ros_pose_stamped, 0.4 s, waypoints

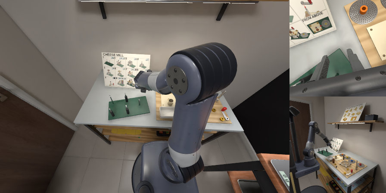R 510 166 147, 50 -7 -86, -13 -99 0, 45. Base. Camera 16 156 680, 62 2 -78, 3 -100 0
pose: {position: {x: 0.5100, y: 0.1664, z: 0.1468}, orientation: {x: 0.963, y: -0.065, z: 0.259, w: 0.017}}
gripper: {position: 0.0454}
base: {forward: 0.0000, left: 0.0000, turn_left: 0.000}

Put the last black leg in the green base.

pose: {position: {x: 0.5346, y: 0.0206, z: 0.1306}, orientation: {x: 0.940, y: -0.222, z: 0.253, w: 0.061}}
gripper: {position: 0.0652}
base: {forward: 0.0000, left: 0.0001, turn_left: 0.000}
